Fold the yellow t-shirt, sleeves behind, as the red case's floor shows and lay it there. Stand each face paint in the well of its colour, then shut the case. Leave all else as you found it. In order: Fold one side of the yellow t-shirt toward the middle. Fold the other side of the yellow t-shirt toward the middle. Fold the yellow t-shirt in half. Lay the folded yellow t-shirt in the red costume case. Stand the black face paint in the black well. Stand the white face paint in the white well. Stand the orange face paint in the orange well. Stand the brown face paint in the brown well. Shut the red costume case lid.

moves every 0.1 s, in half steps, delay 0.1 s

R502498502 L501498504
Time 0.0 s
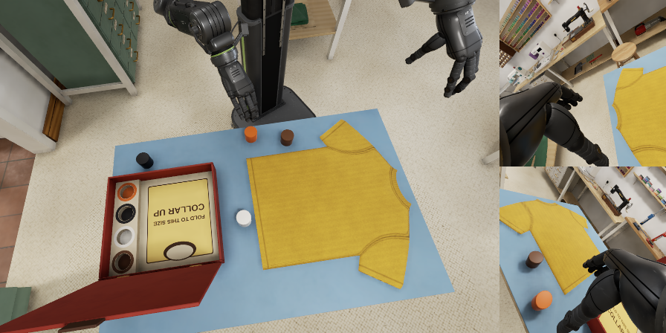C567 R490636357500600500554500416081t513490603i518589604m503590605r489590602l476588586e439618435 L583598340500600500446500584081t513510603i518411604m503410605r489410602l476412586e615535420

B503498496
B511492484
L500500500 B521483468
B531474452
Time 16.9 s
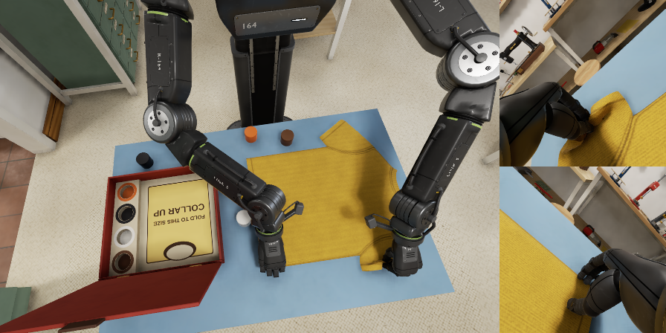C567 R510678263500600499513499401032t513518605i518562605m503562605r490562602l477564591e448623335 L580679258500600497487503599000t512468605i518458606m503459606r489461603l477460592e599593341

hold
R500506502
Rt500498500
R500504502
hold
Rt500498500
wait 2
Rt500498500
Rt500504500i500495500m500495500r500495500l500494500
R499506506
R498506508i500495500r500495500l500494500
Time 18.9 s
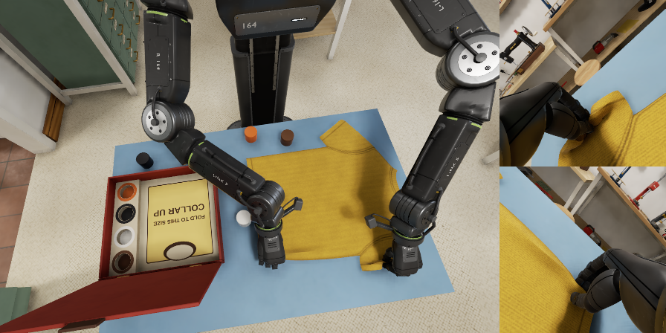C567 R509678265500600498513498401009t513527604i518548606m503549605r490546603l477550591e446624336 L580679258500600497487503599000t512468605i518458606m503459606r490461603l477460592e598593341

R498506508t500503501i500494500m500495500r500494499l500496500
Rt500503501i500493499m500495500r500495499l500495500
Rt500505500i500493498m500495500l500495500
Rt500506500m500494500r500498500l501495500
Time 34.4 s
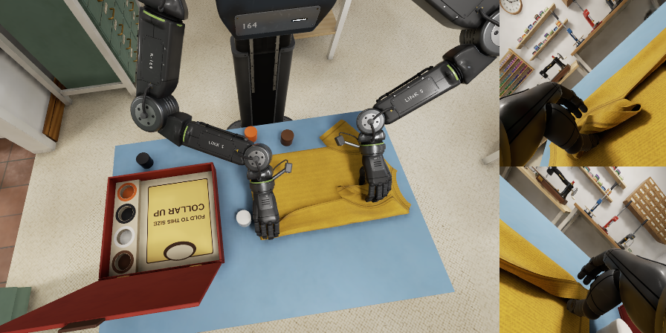C567 R507675282505594465513465407034t513516604i518563606m504562605r490562602l477563592e433633350 L575676306505594466487534593036t513486604i517437605m503438605r490438602l477437592e625598370

R499496504514500501500 L499496504512500502500t500498500i500501500
R499498504512500502500 L499498504510500500500
R499498504
hold
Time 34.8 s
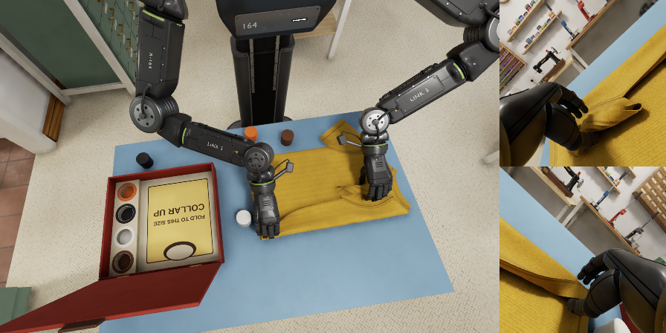C567 R507675283504596473513473405032t513517604i517561605m504562605r489562602l477563592e433632348 L575675307503596473487527595032t513483605i518438606m503438605r490438602l477436592e626596369

hold
hold
R500500502502500500500 L498498502502500500500
R500500502506500499500e502492490 L498498502506500501500
R500500502508500500500 L500500502508500502500
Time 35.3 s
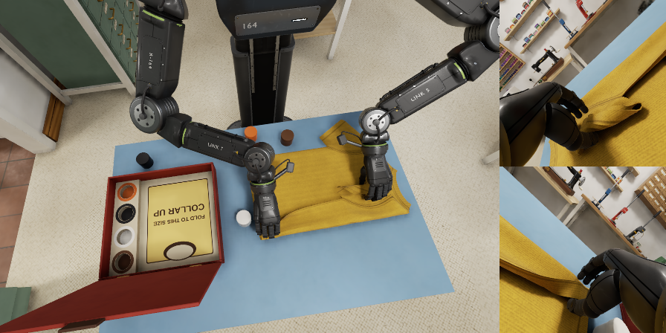C567 R508675283503597475513475404032t513517604i517561605m504562605r489562602l477563592e433632348 L575675307504597474487526596032t513483605i518438606m503438605r490438602l477436592e626596369

R500500502510500500500 L500500502510500502500
R499500506512500502500 L499500504512500502500
R500500508514500503500 L498500508512500502500
R500500510514500503500 L498500510514500501500
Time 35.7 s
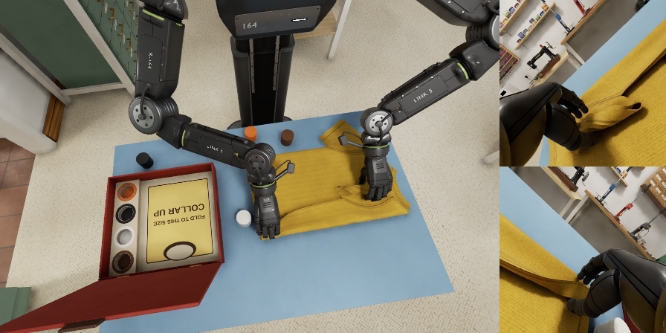C567 R508675284503598480513480403032t513517604i517561605m504562605r489562602l477563592e433630347 L575676307502598480487520597032t513483605i518438606m503438605r490438602l477436592e626595369

R500500510514500501500 L498500512514500501500
R499500514516500501500 L497500514516500501500
R499498516516500501500 L497500516516500503500
R497498522514500503500 L496498520514500503500
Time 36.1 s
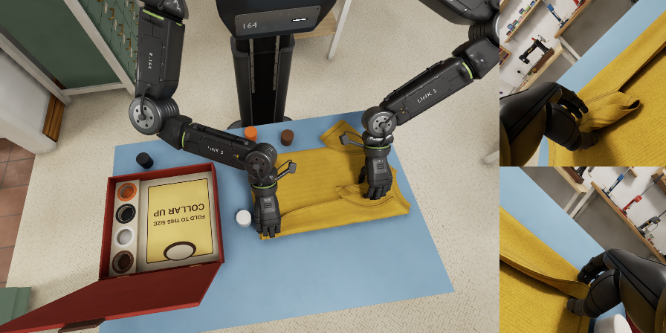C567 R508676286502599489513489402032t513517604i517561605m504562605r489562602l477563592e434630345 L574676309502599488486512598032t513483605i518438606m503438605r490438602l477436592e626593368

R496500530512500502500 L495498525512500502500
R494500540510500502500 L492498537510500500500
R494500548508500500500 L493498545508500500500
R493498552506500499500 L491498551506500499500e508496512
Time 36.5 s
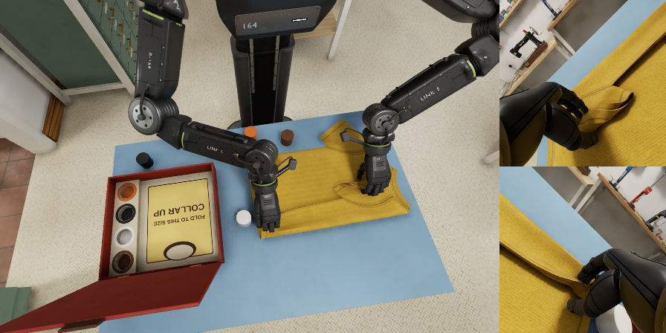C567 R507676290500600497514497401032t513517604i517561605m504562605r489562602l477563592e434630346 L574676313500600496486504599032t513483605i518438606m503438605r490438602l477436592e627592369

R492494549506500501500 L493498554506500501500
R493486545e484494501 L492494549
R496474540502500500500e479458465 L493486545
R497468536e475420432 L494478540
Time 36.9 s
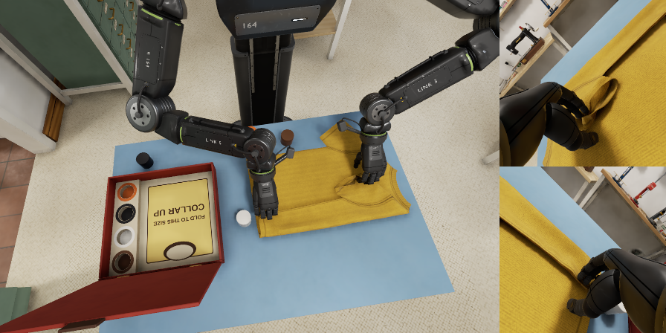C567 R506675299500600500514500401032t513517604i517561605m504562605r489562602l477563592e431630348 L573676322500600499486501599032t513483605i518438606m503438605r490438602l477436592e628592372

R495466534e479394416 L495472536
R491470533e488392422 L495470532
R492470531e497400434 L494470529
R492472529e505410446 L495470525
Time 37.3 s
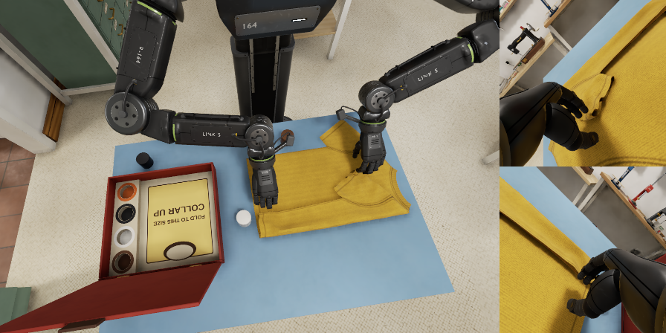C567 R506670305500600500514499401032t513517604i517561605m504562605r489562602l477563592e427616336 L572672328500600500486500599032t513483605i518438606m503438605r490438602l477436592e630590376

R494474527e511420455 L495470524
R495476525e514430464 L496472520
R495478524e514438470 L496474520
R496480522e513448476 L497476516
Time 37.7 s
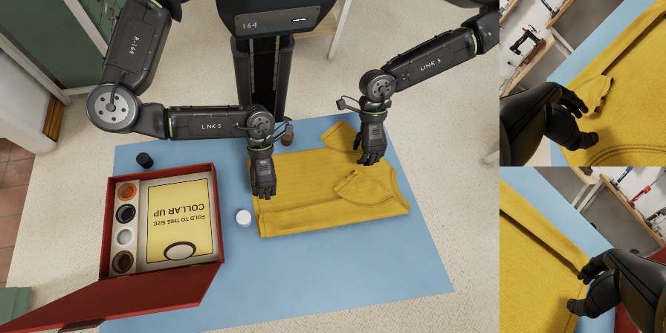C567 R505665310500600500514500401032t513517604i517561605m504562605r489562602l477563592e428602328 L571667332500600500486500599032t513483605i518438606m503438605r490438602l477436592e632589379

R496482518e512454480 L497478514
R498486512 L498484508
hold
hold
